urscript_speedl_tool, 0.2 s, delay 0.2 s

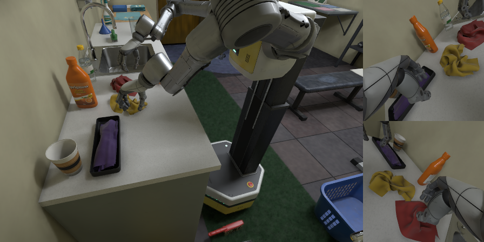R -262 461 946, -7 100 -5, -76 -8 -64, 35, tips 14 25 134, 25 76 135, 6 77 135, -12 77 131. L -186 473 624, -9 100 1, 98 9 -18, 36, tips 14 -24 134, 25 -77 136, 7 -77 135, -11 -78 131. Base. Camera 1505, 2 66 75, 100 -3 0

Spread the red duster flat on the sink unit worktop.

speedl(in_tool([-0.048, -0.009, 0.007, 0.00, 0.02, -0.26]), a=5) # right
rq_move(167) # right
set_thumb([0.000, 0.000, 0.000]) # right
set_index([0.000, 0.000, 0.000]) # right
set_middle([0.000, 0.000, 0.000]) # right
set_ring([0.000, 0.000, 0.000]) # right
speedl(in_tool([0.080, -0.037, 0.005, 0.00, 0.03, 0.26]), a=5) # left
rq_move(166) # left
set_thumb([0.000, 0.000, 0.000]) # left
set_index([0.000, 0.000, 0.000]) # left
set_middle([0.000, 0.000, 0.000]) # left
set_ring([0.000, 0.000, 0.000]) # left
set_base([0.000, 0.000, 0.00])
